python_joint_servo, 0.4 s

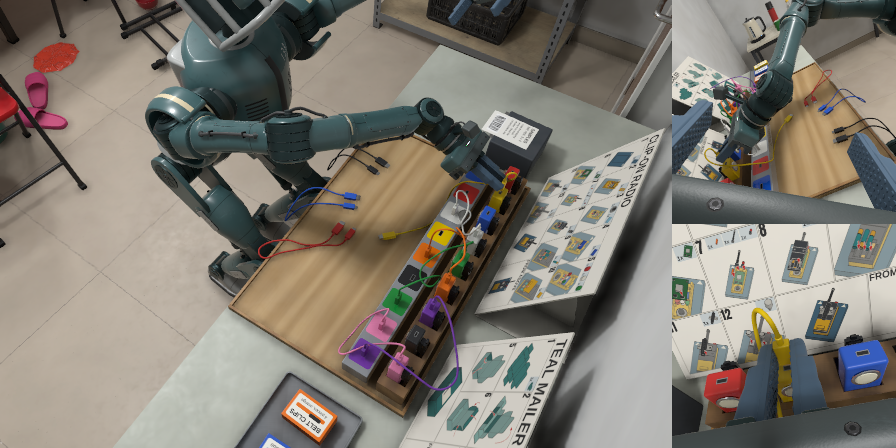R joints 116 -1 -119 70 -123 56 92, 683 38 129, 90 0 -44, -1 -100 -1, 12. L joints 110 58 -86 61 -11 96 -105, 477 287 305, -7 -98 -19, -77 18 -61, 110. Torso joints 203. Base. Camera 774 -768 1081, -29 47 -84, 85 52 0
right.servo_j([2.030, -0.019, -2.074, 1.220, -2.139, 0.979, 1.609])
right.gripper.move(0.012)
left.servo_j([1.927, 1.018, -1.495, 1.058, -0.187, 1.680, -1.833])
left.gripper.move(0.110)
torso.move(0.203)
base.move(0.000, 0.000, 0.000)

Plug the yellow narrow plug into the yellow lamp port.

right.servo_j([1.999, -0.025, -2.088, 1.225, -2.178, 0.975, 1.647])
right.gripper.move(0.000)
left.servo_j([1.925, 1.015, -1.496, 1.053, -0.187, 1.682, -1.835])
